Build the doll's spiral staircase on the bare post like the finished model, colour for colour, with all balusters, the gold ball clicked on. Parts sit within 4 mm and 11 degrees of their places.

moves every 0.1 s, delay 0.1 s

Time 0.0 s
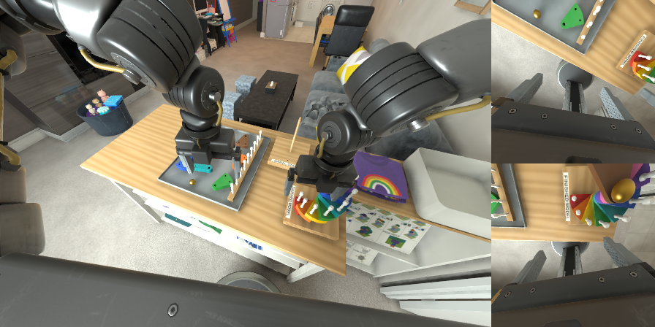C550 R542598304500600500599500487110e596498299 L479585313500600500599500488110e420499321 E507550

hold
L495499504500498500500
L486499511500495500500e484499496
L475498520500492500500e474495489
L465498527500489500500e466497487
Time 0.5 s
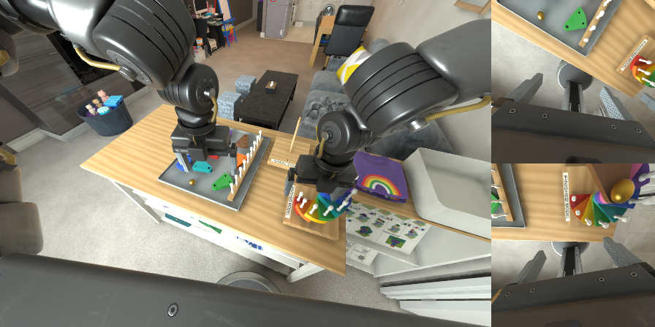C550 R542598304500600500599500487110e596498299 L476585316500600500600500492110e417499320 E507550

L458497531500487500500e462497484
L454497532500485500500e461498483
L452498530501485500500e462502484
L451499527501485501500e466501482
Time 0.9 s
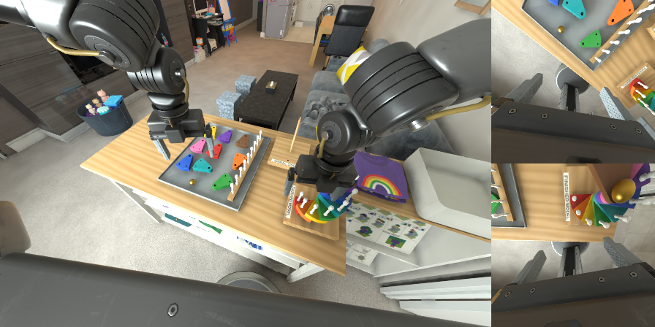C550 R542598304500600500599500487110e596498299 L459584328501600500599499511110e402498314 E507550

L455499523500486501500e473499482
L462499519500488500500e478501486
L472499513500491500500
L482500508501494501500
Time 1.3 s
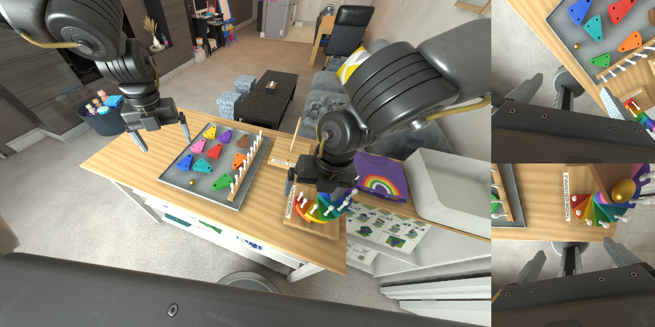C550 R542598304500600500599500487110e596498299 L441584337501600500596499530110e390499307 E507550

L491500504
L497500502
L500499500500500500500
hold
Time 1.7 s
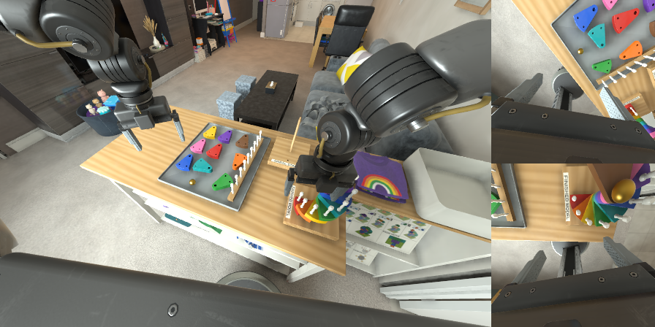C550 R542598304500600500599500487110e596498299 L438584339500600500594500533110e387500306 E507550

L500500500
R500499500 L500500500
R500496500e500496500 L500496500e501495500
R500489500e500489500 L501489500e501488500
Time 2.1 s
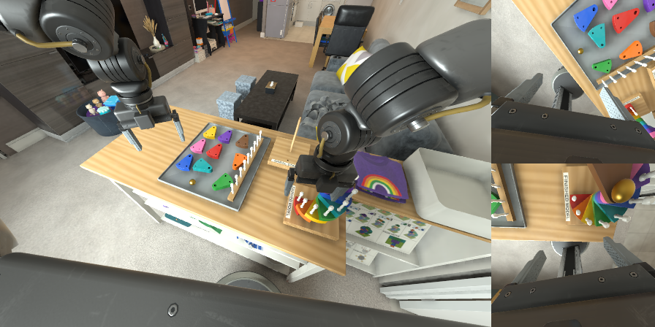C550 R542598304500600500599500487110e596498299 L438584339500600500594500533110e387500306 E507550

R500482499e500482500 L501481500e500482500
R500476499e501477498 L500476499e500478499
R500472499e501475497 L500472499e500476498
R500474500e501476498 L500475499e500476499
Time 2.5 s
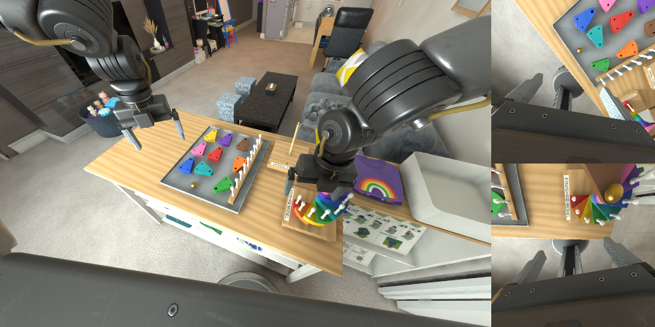C550 R542597304500600500599500487110e596498298 L438583339500600500594500533110e387501306 E507550

R500477500e500477499 L500476500e500477500
R500478500e500478500 L500478500e500478500
R500478500e500478500 L500478501e500478500
R500480500e500479501 L500480500e500479501
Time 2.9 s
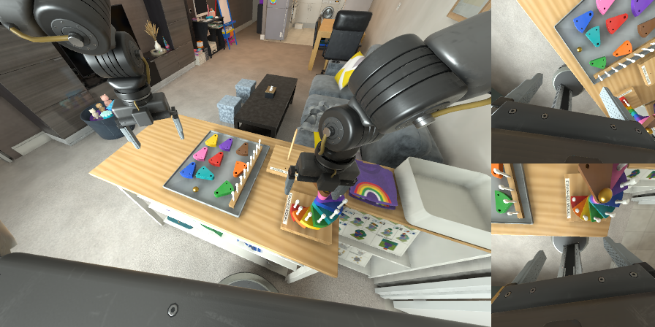C550 R542596304500600500599500487110e596497297 L438582339500600500594500533110e387500305 E507550

R500479500e500479501 L500479500e500478501
R500478500e500478500 L500478499e500478500
R500478500e500478500 L500478500e500478500
R500480500e500479501 L500480500e500479501
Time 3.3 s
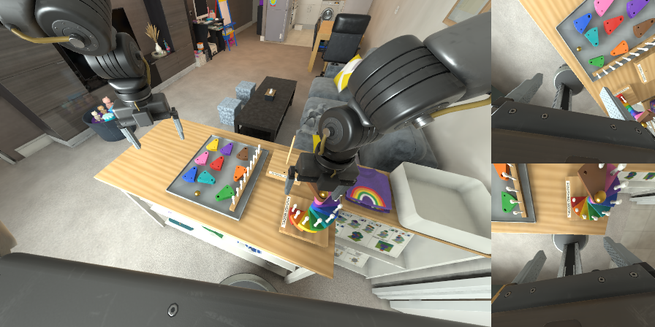C550 R542596304500600500599500487110e596498298 L438582339500600500594500533110e387500305 E507550

R500484500e499482504 L500484500e500481502
R500491500e499488504 L500491500e500487502
L500497500e500495501
hold
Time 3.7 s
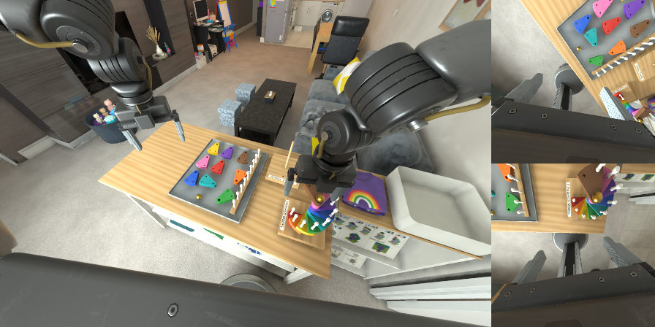C550 R542599304500600500599500487110e596498299 L438584339500600500594500533110e387500306 E507550

hold
hold
hold
hold
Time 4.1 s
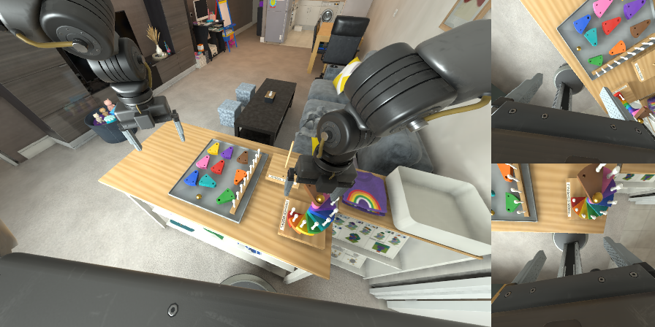C550 R542598304500600500599500487110e596498299 L438584339500600500594500533110e387500306 E507550

B500500504
B500500512
B500500521
L498499499 B500500530
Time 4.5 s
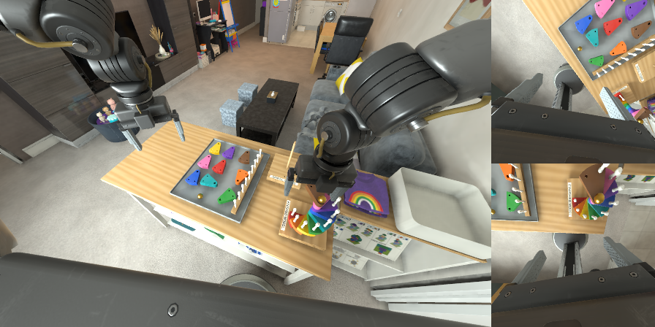C550 R542598304499600500599500487110e596498298 L438584339500600500594500533110e387500307 E507550

B500500538
L498500499 B500500545
B500500552
R499499500 B500500558
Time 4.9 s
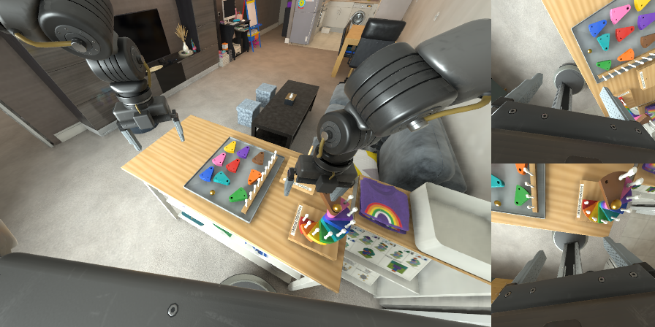C550 R542598304500600500599500487110e597498297 L437584339500600500594500533110e388500308 E507550

B500500565
L499499499 B500500570
B500500574
L498500499 B500500578
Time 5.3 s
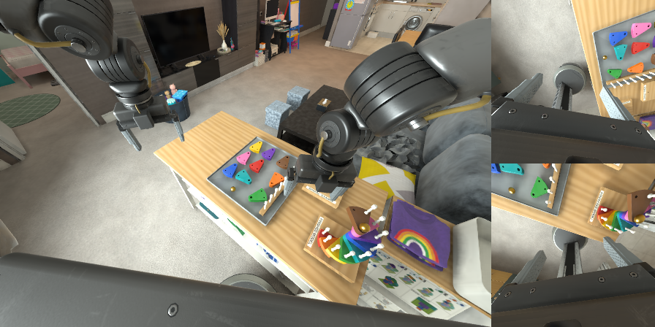C550 R542598304500600500599500487110e598497296 L437584339500600500594500533110e389500308 E507550

B500500581
B500500583
B500500585
L500499499500499500500 B500500586
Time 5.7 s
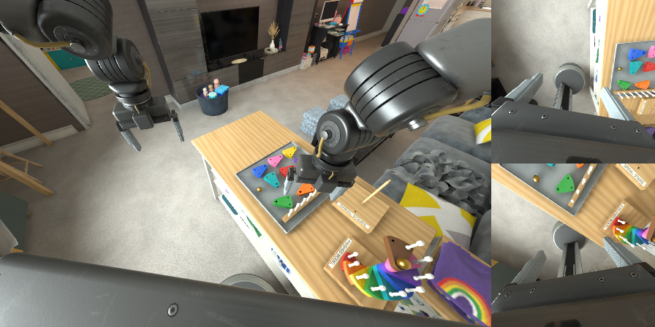C550 R542598304500600500599500487110e598497295 L437584339500600500594500533110e389500309 E507550

B500500585
B500500582
B500500581
B500500577
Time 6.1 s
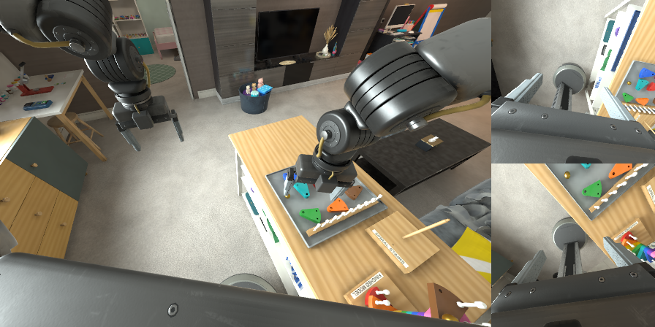C550 R542598304500600500599500487110e598497296 L437584339500600500594500534110e389500309 E507550

B500500573
B500500567
L502500500 B500500563
B500500557
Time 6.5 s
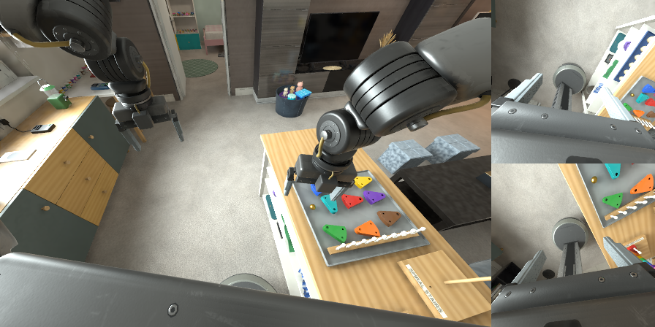C550 R542598304500600500599500487110e598497296 L437584339500600500594500534110e389500308 E507550

B500500550
B500500542
B500500534
L502499500 B500500526
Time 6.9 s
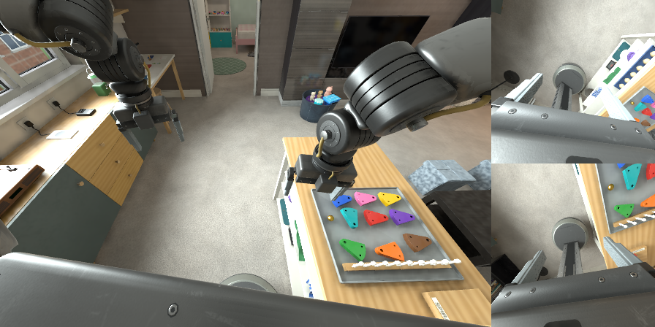C550 R542598304500600500599500487110e597497297 L437584339500600500594500534110e388500307 E507550

R502500499 L502499500500501500500 B500500518
L502499500 B500500509
B503500502
B513500500
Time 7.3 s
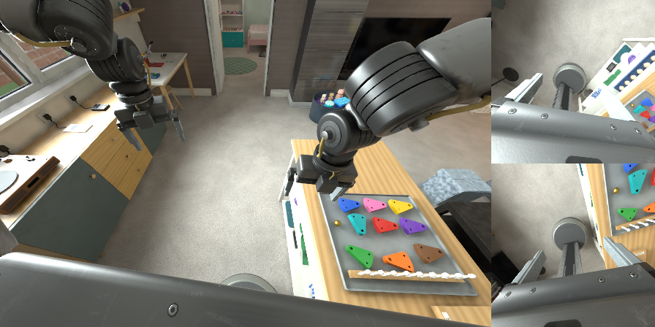C550 R542598304500600500599500487110e596497299 L438584339500600500594500533110e387500306 E507550

B525500500
L501502505 B538500501
B548500501
B556500501
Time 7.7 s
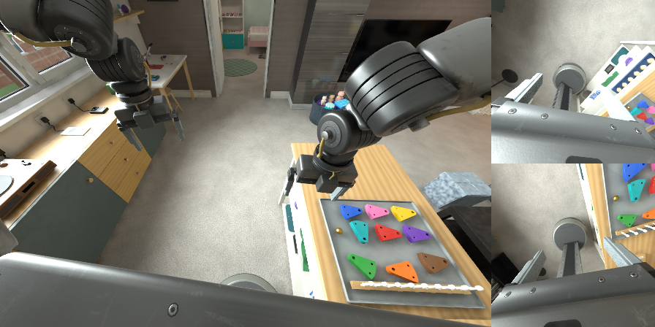C549 R542598305500600500599500487110e596498298 L438583339500600501594499533110e387500305 E507550

B561500501
B564500502
B564500502
B560500502
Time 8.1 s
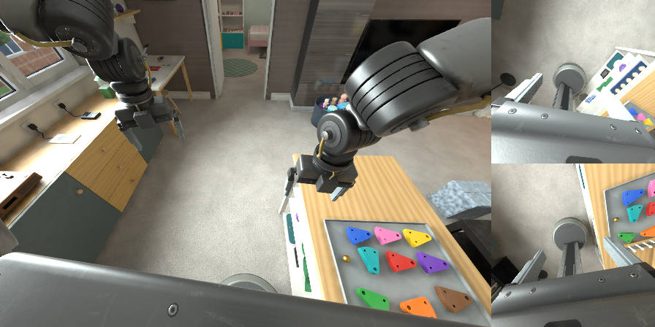C550 R542598304500600500599500487110e596497295 L438584339500600500594500533110e386500302 E507550

B555500502
B547500502
B538500501
B526500501
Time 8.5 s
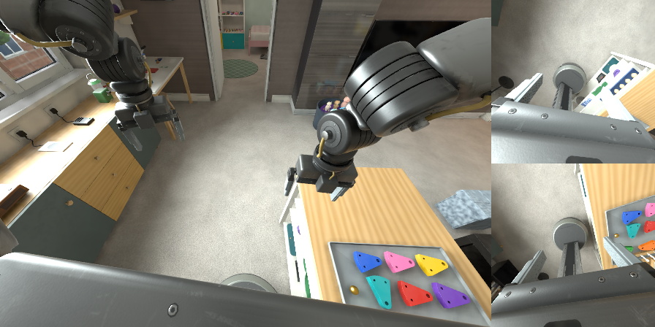C550 R542598304500600499599500487110e596497295 L438584339500600500594500533110e387500303 E507550

B512500500
B503500496
B499500487
B499500475
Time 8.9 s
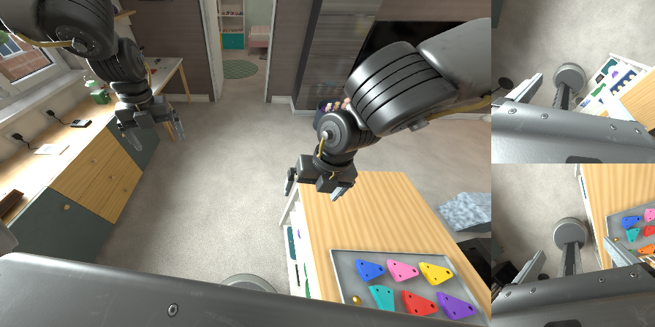C550 R542598304500600499599500487110e596497299 L438584339500600500594500533110e387500305 E507550

L502500501 B500500463
R503502503 B500500452
B500500443
R503500500 B500500435
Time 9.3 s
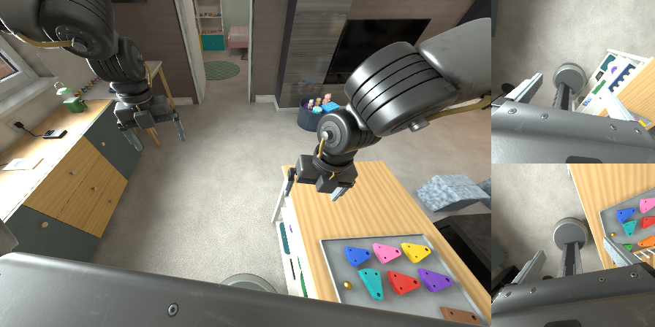C550 R542598304500600500599500487110e595497300 L438584339501600500594500533110e385500303 E507550

L502498497 B500500430
B500500424
B500500421
B500500420
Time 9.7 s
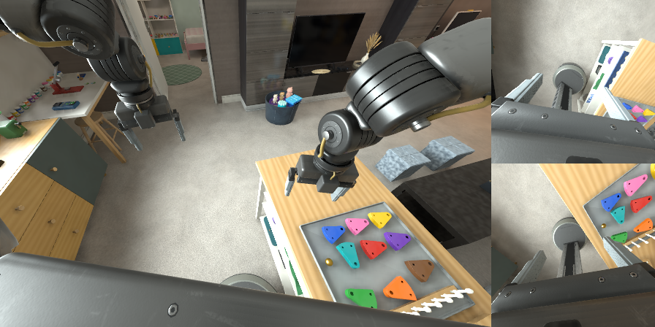C550 R542598304500600500599500487110e594498302 L438584339500600500594500533110e385500303 E507550

B500500420
B500500421
B500500426
B500500432
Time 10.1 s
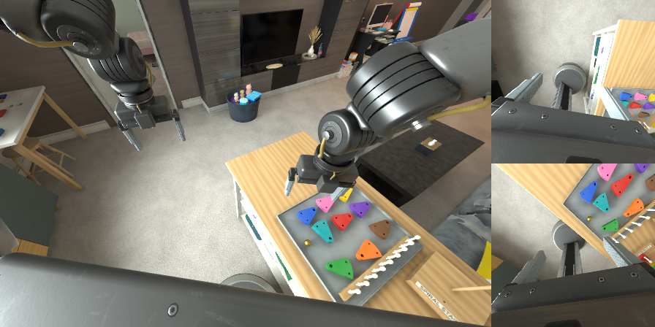C550 R542598304500600500599500487110e594497301 L438584339500600500594500533110e385500302 E507550

B500500440
B500500449
R498500500 B500500459
L498501500 B500500469
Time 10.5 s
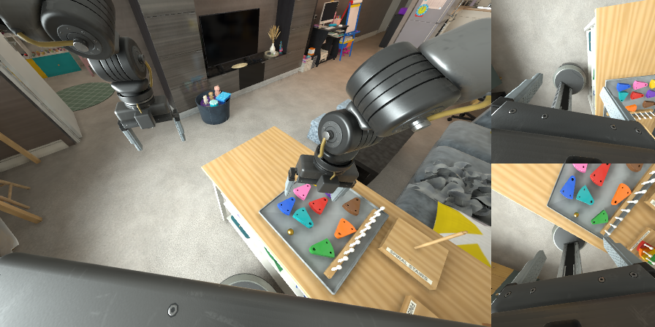C550 R542598304499600500599501487110e595497300 L438584339500600500594500533110e386500304 E507550

B500500480
L498500499
R498500500
R498500500
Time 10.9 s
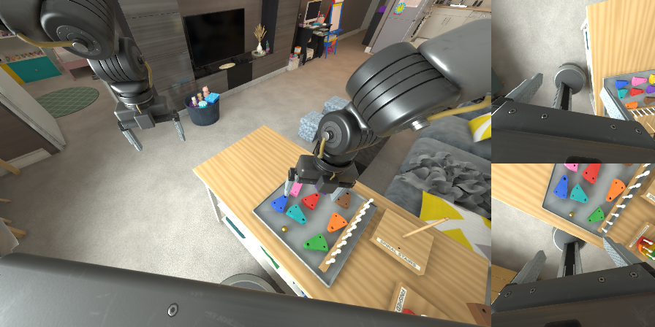C550 R542598304499600500599500487110e596498299 L438584339500600500594500533110e387500306 E507550

hold
hold
hold
hold
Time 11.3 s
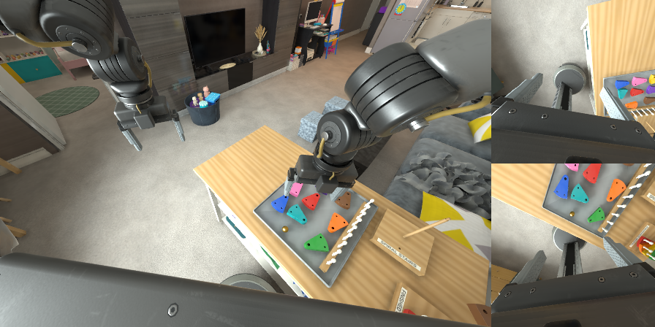C550 R542598304500600500599500487110e596498299 L438584339500600500594500533110e387500306 E507550

hold
hold
hold
E492499
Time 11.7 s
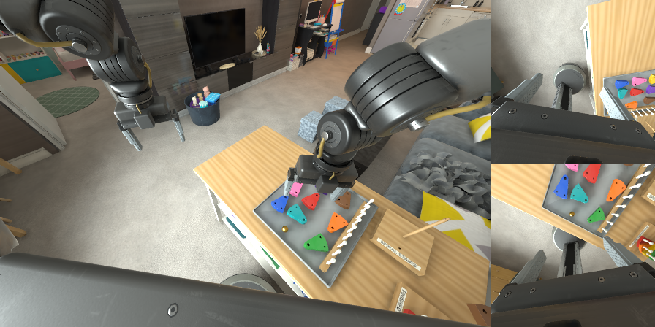C550 R542598304500600500599500487110e596498299 L438584339500600500594500533110e387500306 E507550

E470497
E437494
E404491
E379489
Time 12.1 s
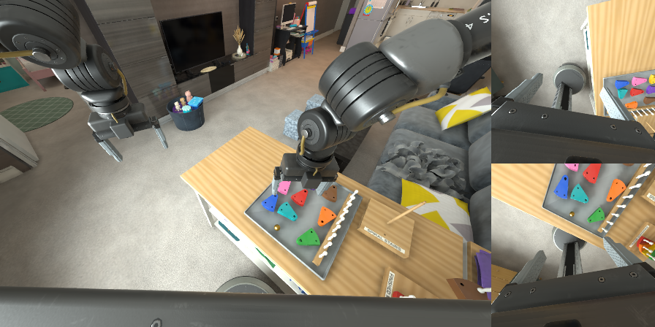C549 R530599309500600500600500503110e585498312 L422584328500600500588500547110e377500288 E498549

E367488
E370488
E388489
E420492
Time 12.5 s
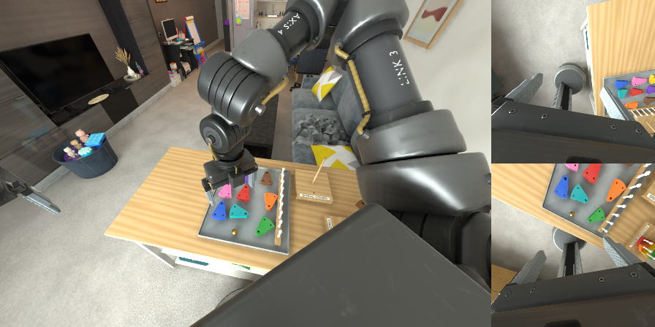C546 R485600313500600500584500554110e530499344 L383585273500600500551500586110e365501215 E467546

hold
hold
hold
hold
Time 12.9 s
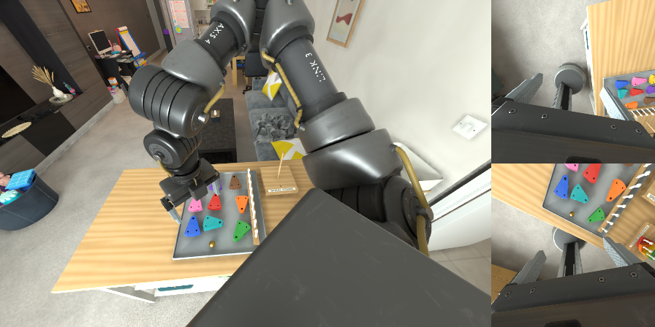C545 R468600308500600500571500570110e505499347 L376586248500600500532500595110e371502187 E455545

hold
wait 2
R498512508501502501492
R496525518501504501479
R493540528502507502500
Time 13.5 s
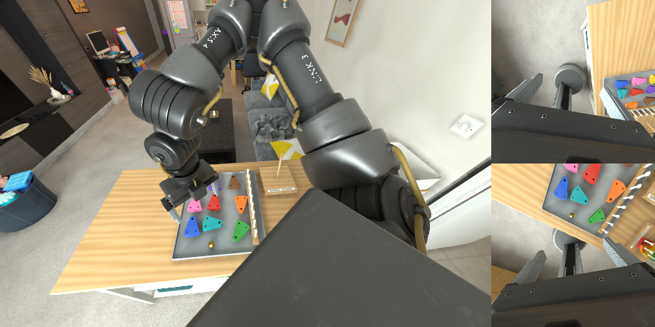C545 R467603310499600500572500569102e504501348 L376586247500600500532500595110e371502187 E455545

R491549536503509503490
R492555540504510503500e493544520
R493557540504510503500e495544518
R494558539504510503500
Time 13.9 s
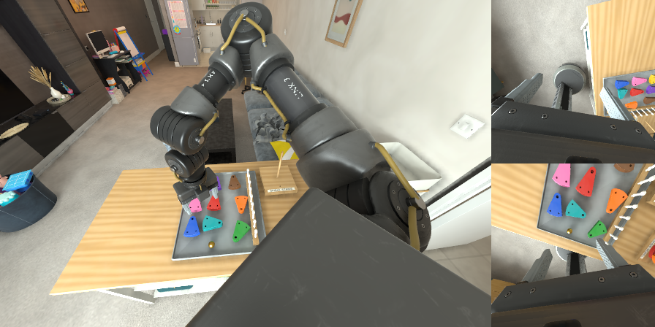C545 R464623324497600504580500560084e502516356 L376586247500600500532500595110e371501186 E455545

R495559539504511503500
R496559539505511503500
R497560539505511503500
R497560539505510503500
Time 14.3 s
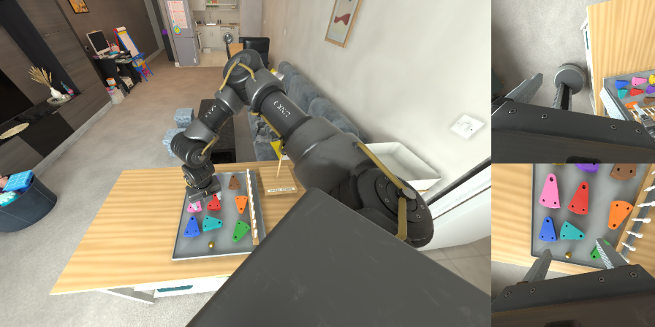C545 R462647340495599511588500547084e501536363 L376586247500600500532500595110e371502187 E455545

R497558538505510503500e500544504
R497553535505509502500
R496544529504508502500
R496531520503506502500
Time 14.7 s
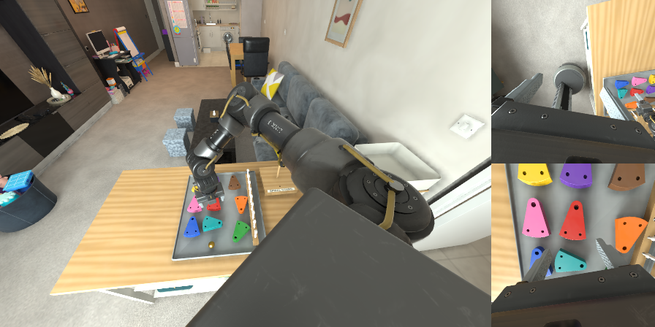C545 R461671354494598518594499535084e501555364 L376586247500600500532500595110e371502187 E455545

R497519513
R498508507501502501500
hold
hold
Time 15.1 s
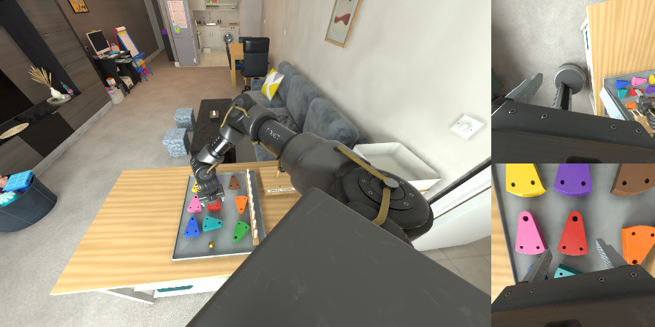C545 R460678360494598520595500530084e501563364 L376586247500600500532500595110e371502187 E455545

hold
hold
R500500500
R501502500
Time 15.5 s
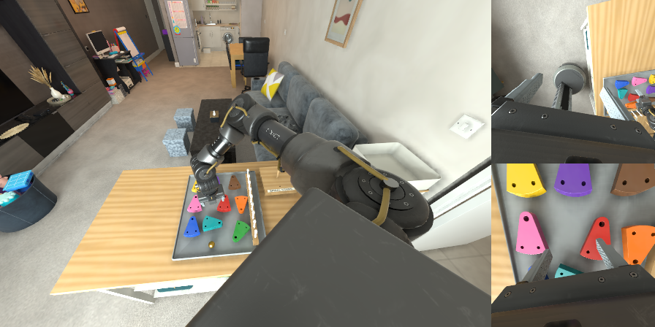C545 R460678359494598520595500530084e501563364 L376586247500600500532500595110e371502187 E455545

R505509497
R509517495
R508519496
R503516499e496509497
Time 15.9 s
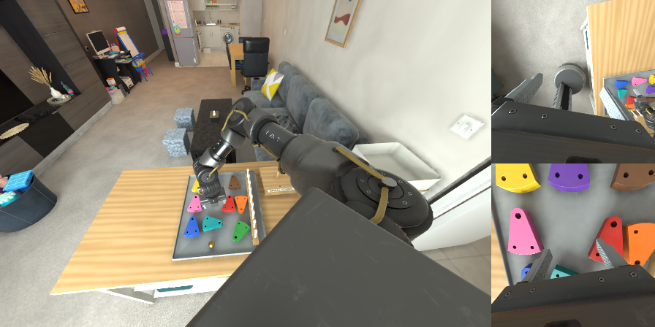C545 R462682358494598520595500530084e501565364 L376586247500600500532500595110e371502187 E455545

R500509500
R500508500500499500466
R500508500
R500508500498500502500
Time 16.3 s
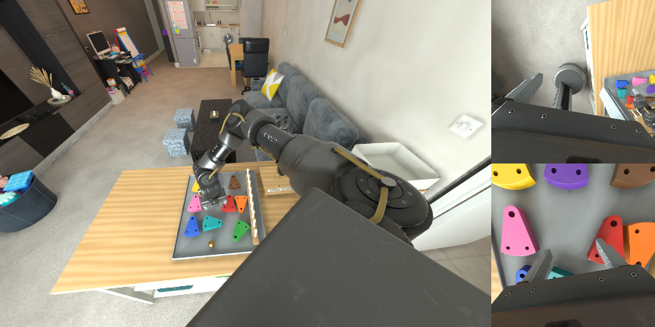C545 R463683359496598521595497531076e499566364 L376585247500600501532499595110e371502188 E455545

R500508500
hold
hold
hold
hold
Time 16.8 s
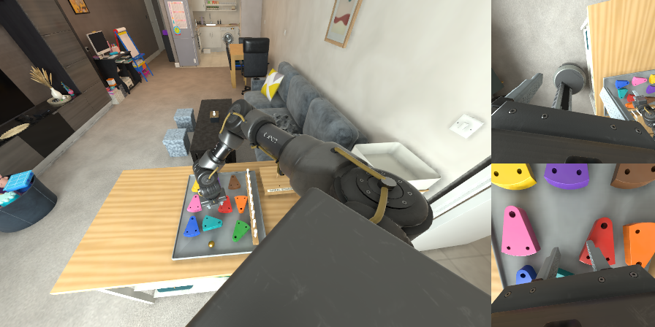C545 R462683359495598521595498531051e499566363 L376585247500600500532500595110e371502187 E455545

R500498500
R502489499499500502533
R508481499
R516481495500501501500e519489510
R523488494e525498511
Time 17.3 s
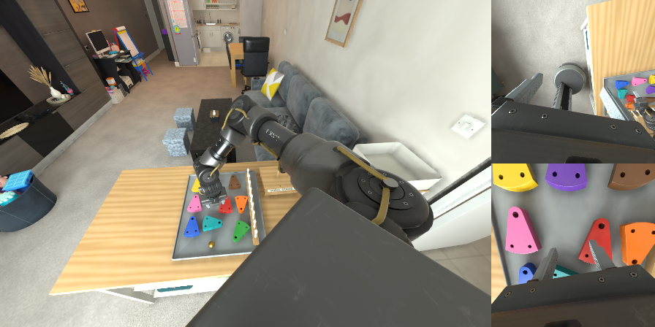C545 R464679357494598520595500531067e502563364 L376585247500600500532500595110e371501186 E455545

R525497493500501500500e523504509
R521502496
R512503498
R506502499
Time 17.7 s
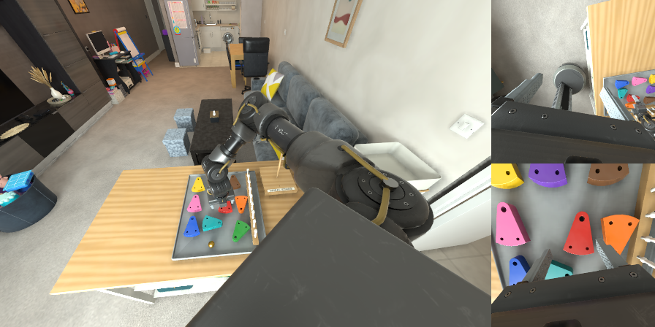C545 R472677356494598520596500529084e510563368 L376585247500600500532500595110e371501187 E455545

hold
hold
hold
hold
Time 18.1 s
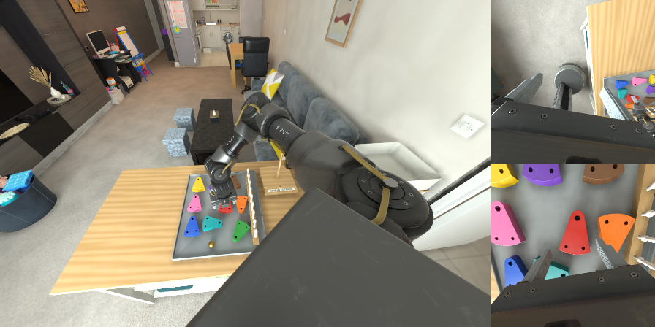C545 R474677355494598520596500529084e511563368 L376585247500600500532500595110e371501187 E455545

hold
hold
hold
hold
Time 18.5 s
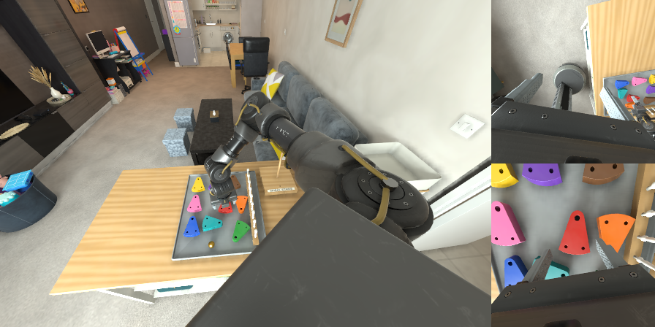C545 R474677355494598520596500529084e511563368 L376585247500600500532500595110e371501187 E455545

R500509499
R500517499
R501521500
R500518501
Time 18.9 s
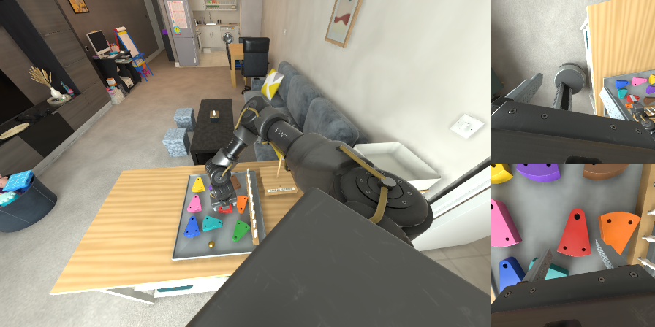C545 R474682355494598520596500529084e511566368 L376585247500600500532500595110e371501187 E455545

R500516500e495508497
R500511500e494504497
R500506500e496502498
R500502499
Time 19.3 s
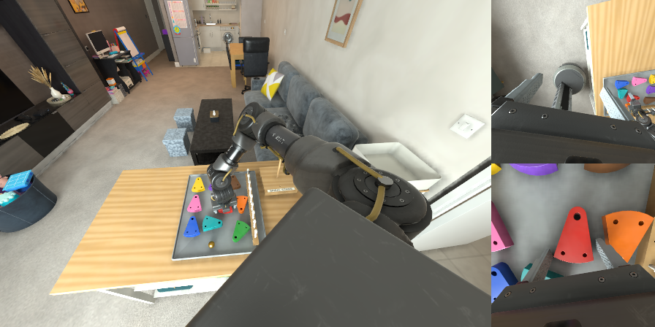C545 R474688355494598520596500529084e509570366 L376586247500600500532500595110e371502187 E455545

hold
R501500500500500500467
R500500500
hold
hold
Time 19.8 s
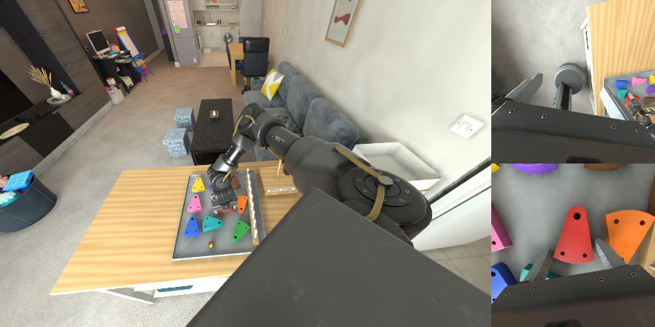C545 R474688355494598520596500529074e509571366 L376586247500600500532500595110e371502187 E455545

hold
hold
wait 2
R501485500500501500500
R502470501500505500500e509483506
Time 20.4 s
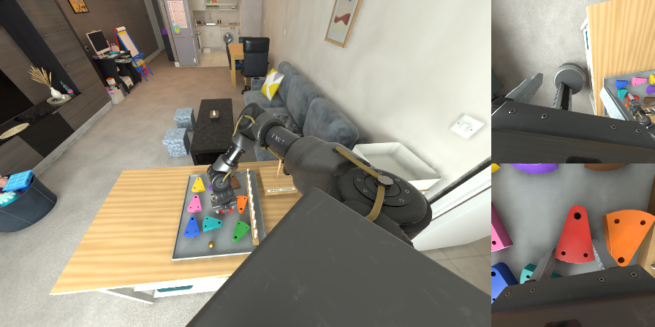C545 R474688355494598520596500529067e508571366 L376586247500600500532500595110e371502187 E455545

R508460504500520500500e515481508
R516459508500537500500e517485507
R520457510500549500500e518485507
R522460511500554500500
